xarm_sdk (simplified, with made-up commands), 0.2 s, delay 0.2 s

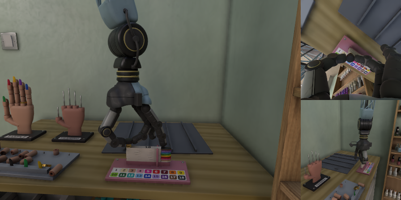R 349 -426 71, 0 0 -100, 36 -93 0, 18, tips 0 -23 158, 30 95 176, 0 18 160, -30 95 176. Base. Camera -134 -397 284, 97 -18 -18, -18 -98 0
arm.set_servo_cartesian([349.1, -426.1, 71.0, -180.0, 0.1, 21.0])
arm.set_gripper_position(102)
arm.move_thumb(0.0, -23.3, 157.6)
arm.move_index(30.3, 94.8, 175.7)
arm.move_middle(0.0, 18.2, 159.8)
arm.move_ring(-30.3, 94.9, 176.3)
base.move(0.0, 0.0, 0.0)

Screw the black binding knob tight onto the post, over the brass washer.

arm.set_servo_cartesian([347.2, -425.8, 70.8, -179.5, -0.2, 23.2])
arm.set_gripper_position(20)
arm.move_thumb(0.0, -22.3, 156.6)
arm.move_index(30.3, 94.9, 175.6)
arm.move_middle(0.0, 16.3, 158.8)
arm.move_ring(-30.3, 94.8, 176.4)
base.move(-0.1, 0.0, 0.0)
